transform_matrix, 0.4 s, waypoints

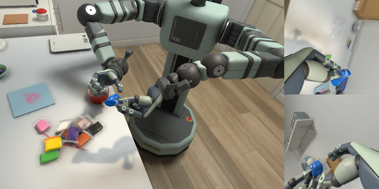R 617 -106 250, 66 74 16, 69 -67 25, 46, tips 13 10 104, 20 69 105, 5 69 105, -8 34 56. L 655 -52 253, 52 -84 16, -40 -7 91, 0, tips 11 -32 105, 20 -40 105, 6 -44 106, -8 -37 47. Camera 950 95 623, -68 -21 -70, -40 91 11
right matrix: -0.288 0.695 0.659 0.617 0.055 -0.675 0.736 -0.106 0.956 0.248 0.156 0.250; gripper: 0.046; thumb: 0.013 0.010 0.104; index: 0.020 0.069 0.105; middle: 0.005 0.069 0.105; ring: -0.008 0.034 0.056
left matrix: 0.754 -0.398 0.523 0.655 0.543 -0.070 -0.837 -0.052 0.369 0.915 0.164 0.253; gripper: 0.000; thumb: 0.011 -0.032 0.105; index: 0.020 -0.040 0.105; middle: 0.006 -0.044 0.106; ring: -0.008 -0.037 0.047

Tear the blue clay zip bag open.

right matrix: -0.282 0.697 0.660 0.617 0.051 -0.676 0.735 -0.106 0.958 0.242 0.155 0.256; index: 0.020 0.068 0.105; middle: 0.005 0.068 0.105; ring: -0.008 0.034 0.055
left matrix: 0.751 -0.405 0.521 0.655 0.540 -0.076 -0.838 -0.052 0.379 0.911 0.161 0.259; thumb: 0.018 -0.071 0.082; index: 0.014 -0.022 0.095; middle: 0.003 -0.024 0.094
